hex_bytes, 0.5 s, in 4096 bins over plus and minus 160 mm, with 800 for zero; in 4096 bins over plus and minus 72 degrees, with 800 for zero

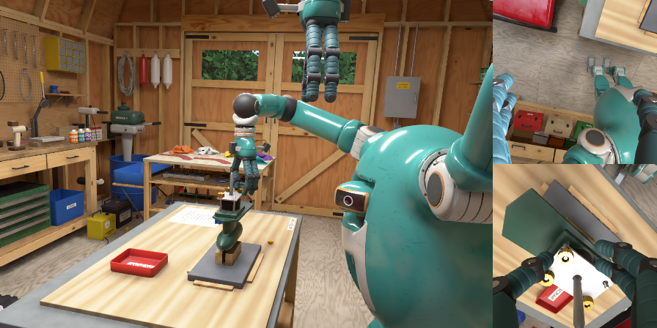R 1 245 1006, 1 100 0, 50 -1 -86, 45, tips 0 -32 145, 12 30 147, -12 30 146. L 99 -19 542, 0 100 0, 4 0 100, 126, tips 0 75 145, 12 -74 147, -12 -74 147. Base. Camera 485, 1 17 99, 100 -5 0

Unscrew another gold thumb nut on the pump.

76993B804800800800A888008147F9800800800800800800800800800800800800000800800800800800800800800800800800800
